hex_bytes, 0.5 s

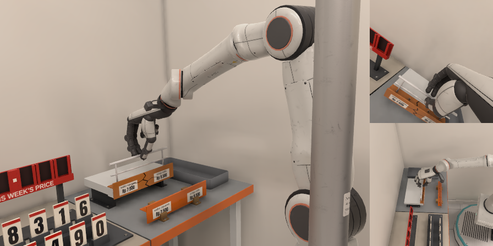R -158 319 1137, -13 98 11, -73 -17 66, 11, tips 22 52 175, 33 84 177, 9 84 176, -14 58 92, -30 56 83. Camera 474, -1 19 98, 100 4 0

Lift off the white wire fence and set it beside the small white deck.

808805801800800800ECC7F378F84480D82282480082E8308007F48427FC7F3835
